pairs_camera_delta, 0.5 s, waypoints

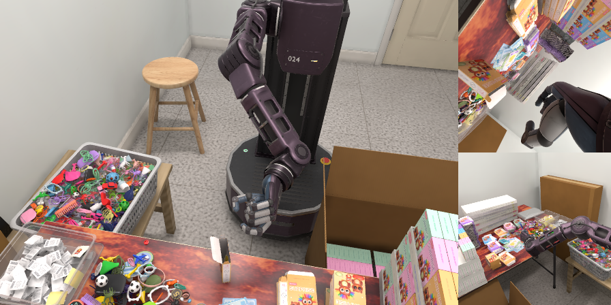R 13 132 694, -94 28 -20, 34 67 -66, 19, tips 14 18 91, 14 61 92, 6 37 62, -8 34 55, -18 33 49. Camera 728, 1 -74 -67

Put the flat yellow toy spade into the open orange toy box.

position x=+10 y=-21 z=-6 rotation rx=+0.1 ry=+0.2 rz=+0.2 grip=+1 thumb thumb_x=+0 thumb_y=+0 thumb_z=+0 index index_x=+0 index_y=+0 index_z=+0 middle middle_x=+0 middle_y=+0 middle_z=+0 ring ring_x=+0 ring_y=+0 ring_z=+0 little little_x=+0 little_y=+0 little_z=+0
